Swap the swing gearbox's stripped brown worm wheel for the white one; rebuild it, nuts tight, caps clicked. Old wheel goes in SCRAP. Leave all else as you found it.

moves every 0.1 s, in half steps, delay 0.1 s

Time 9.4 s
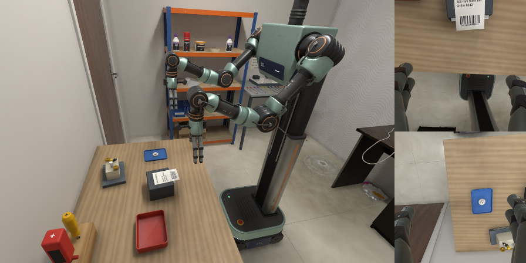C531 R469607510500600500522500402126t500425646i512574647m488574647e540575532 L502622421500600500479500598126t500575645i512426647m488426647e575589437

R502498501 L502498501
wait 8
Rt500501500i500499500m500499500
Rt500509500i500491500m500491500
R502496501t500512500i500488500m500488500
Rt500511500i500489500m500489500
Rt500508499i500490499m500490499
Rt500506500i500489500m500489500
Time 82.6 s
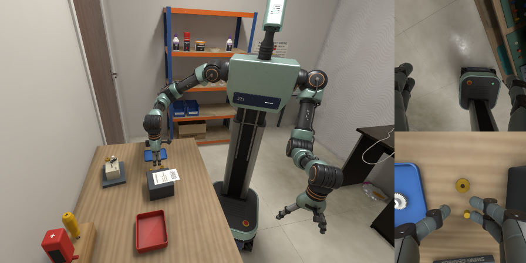C531 R450665451500600500520500402027t500478646i512521647m488521647e458602530 L603659363500600500404500528126t500575645i512426647m488426647e624626435

R453478496499536502500
R451478495500536500500
R453478496500536500500
R455476496500536500500
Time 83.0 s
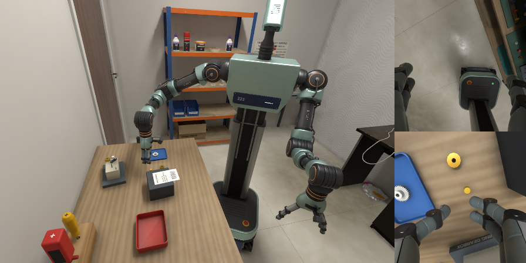C531 R440661450501600500494500400027t500478646i512521647m488521647e455598527 L603659363500600500404500528126t500575645i512426647m488426647e624626435

R455476496499536502500
R455478496499536502500
R456480497500536500500
R458480498500536500500
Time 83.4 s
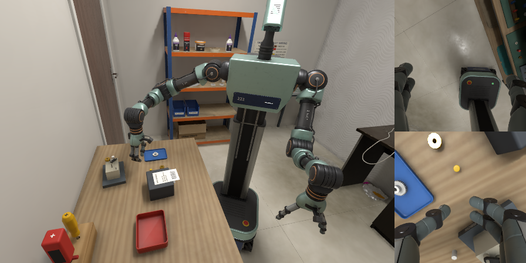C531 R430657449500600500468500405027t500478646i512521647m488521647e454596524 L603659363500600500404500528126t500575645i512426647m488426647e624626435

R461482497499536502500
R461484497499538502500
R463484495500536500500
R455482495500536500500
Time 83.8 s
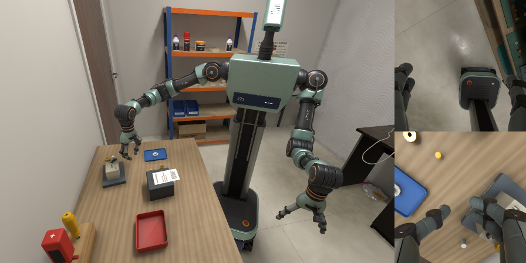C531 R421654447500600500443500418027t500478646i512521647m488521647e454597519 L603659363500600500404500528126t500575645i512426647m488426647e624626435

R441480494499536502500
R428480493499536502500
R424484492499536502500
R432492493501536503500
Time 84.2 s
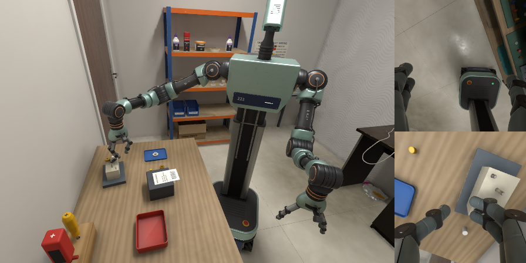C531 R407650446501600500424500435027t500478646i512521647m488521647e454598509 L603659363500600500404500528126t500575645i512426647m488426647e624626435

R444500495501534503500
R457506495499528502500
R469514497499516502500
R481514500
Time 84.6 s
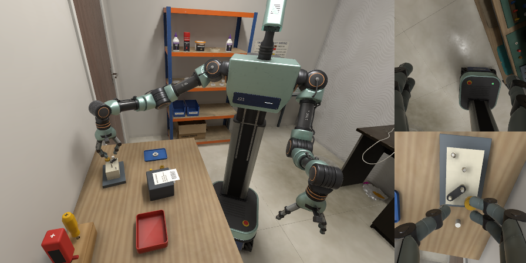C531 R396651444501600500411501454027t500478646i512521647m488521647e454597498 L603659363500600500404500528126t500575645i512426647m488426647e624626435

R492508499
hold
hold
hold
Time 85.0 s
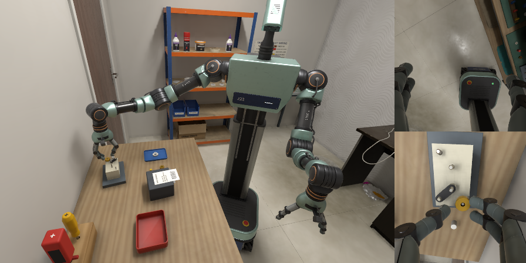C531 R394653444500600500411500455027t500478646i512521647m488521647e455597496 L603659363500600500404500528126t500575645i512426647m488426647e624626435

hold
Rt500505501i500496501m500496501
hold
Rt500505500i500496500
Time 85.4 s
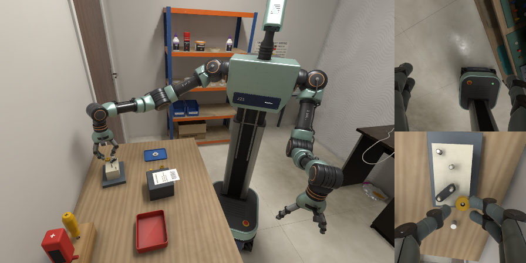C531 R394653444500600500411500454021t500481647i512519648m488519648e455597496 L603659363500600500404500528126t500575645i512426647m488426647e624626435

Rt500507499i500494499m500494499
Rt500507499i500494499m500494499
Rt500507499i500494499m500494499
Rt500506499i500494499m500494499
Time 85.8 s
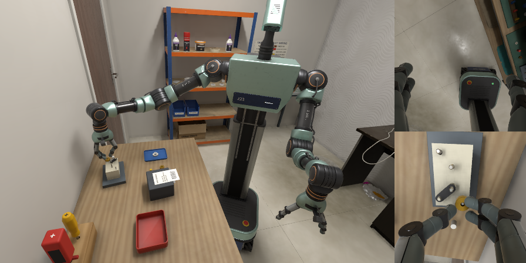C531 R394653444500600500411500454007t500488646i512512647m488513647e455597496 L603659363500600500404500528126t500575645i512426647m488426647e624626435

Ri500494499m500494499
Rm500495499
hold
hold
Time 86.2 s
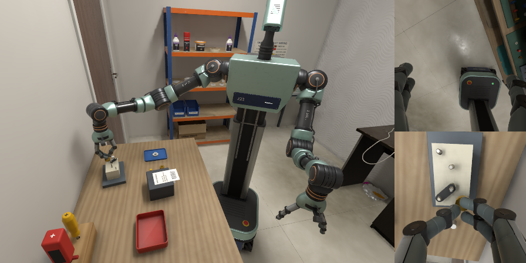C531 R394653444500600500411500454000t500492645i512506646m488506646e455597496 L603659363500600500404500528126t500575645i512426647m488426647e624626435

hold
hold
hold
R505496504
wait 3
